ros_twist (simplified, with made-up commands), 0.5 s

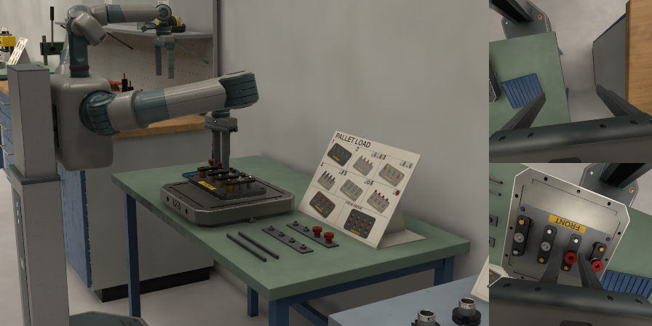R 473 -208 152, 0 0 -100, -19 98 0, 38. L 540 468 394, 0 0 -100, 0 100 0, 128. Base. Camera -513 -2217 703, 46 86 -24, 88 -47 0

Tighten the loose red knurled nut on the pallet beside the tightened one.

right_twist: {linear: {x: -0.001, y: 0.000, z: 0.000}, angular: {x: -0.01, y: -0.01, z: 0.46}}
right_gripper: {position: 0.000}
left_twist: {linear: {x: 0.000, y: 0.000, z: 0.000}, angular: {x: 0.00, y: 0.00, z: 0.00}}
left_gripper: {position: 0.128}
cmd_vel: {linear: {x: 0.000, y: 0.000}, angular: {z: 0.000}}
